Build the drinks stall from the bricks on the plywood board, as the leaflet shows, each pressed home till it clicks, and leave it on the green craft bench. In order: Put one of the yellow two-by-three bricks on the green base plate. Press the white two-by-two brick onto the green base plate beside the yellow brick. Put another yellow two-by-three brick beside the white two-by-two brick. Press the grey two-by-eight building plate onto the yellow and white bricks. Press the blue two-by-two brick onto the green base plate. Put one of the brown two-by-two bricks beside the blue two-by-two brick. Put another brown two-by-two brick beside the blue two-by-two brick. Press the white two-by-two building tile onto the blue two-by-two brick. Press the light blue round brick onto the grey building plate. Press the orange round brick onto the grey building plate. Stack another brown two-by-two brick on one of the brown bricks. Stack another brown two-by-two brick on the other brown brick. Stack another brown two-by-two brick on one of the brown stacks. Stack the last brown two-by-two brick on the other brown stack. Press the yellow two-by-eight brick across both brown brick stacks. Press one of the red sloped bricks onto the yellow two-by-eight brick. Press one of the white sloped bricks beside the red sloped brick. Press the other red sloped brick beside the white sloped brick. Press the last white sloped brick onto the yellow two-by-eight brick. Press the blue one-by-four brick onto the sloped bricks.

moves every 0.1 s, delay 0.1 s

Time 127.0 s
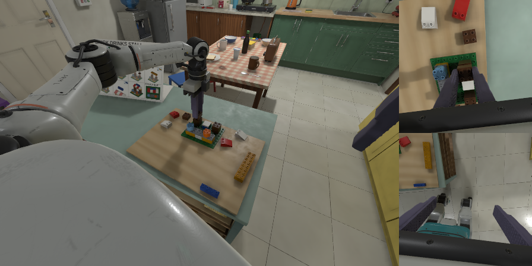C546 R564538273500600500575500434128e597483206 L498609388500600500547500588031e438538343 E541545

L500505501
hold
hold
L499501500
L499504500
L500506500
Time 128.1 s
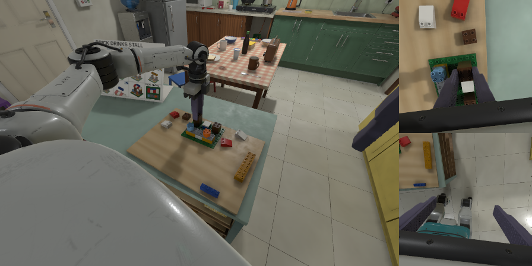C545 R564538273500600500575500434128e597484206 L498612389500600500547500588031e438539344 E541545

L500501500
L500500500
hold
hold
L500500500500501500512
hold
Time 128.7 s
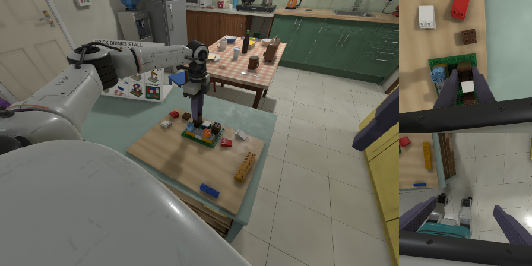C546 R564538273500600500575500434128e597483206 L498612388500600500547500588031e438539343 E541545

hold
hold
L500498500
L500494500
L500489500
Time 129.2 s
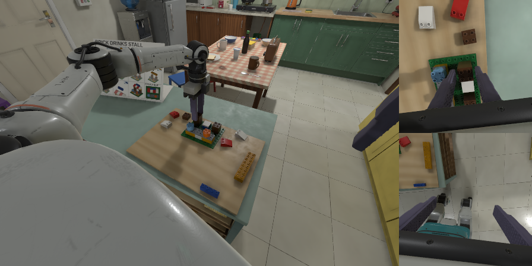C546 R564538273500600500575500434128e597483206 L498612388500600500548500588043e438539343 E541545

L499485500
L497486503500499500500
L492493508
L486498513500499500500
L481500517500499500500
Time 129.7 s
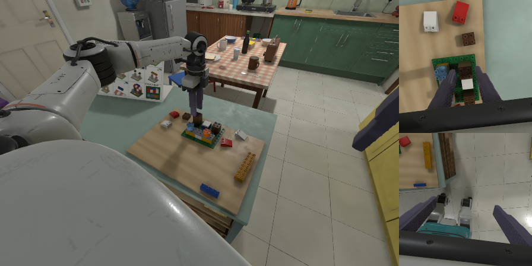C546 R564538273500600500575500434128e597483206 L495606391500600500547500588043e437537343 E541545

L479502520500499500500
L479507520500499500500
L483515517500499500500
L488524512
L493525507
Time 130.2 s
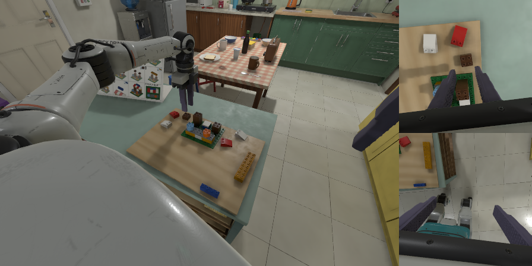C546 R564538273500600500575500434128e597483206 L486609399500600500545500589043e436538343 E541545

L497519503501499500500
L499511501
hold
L500501500
hold
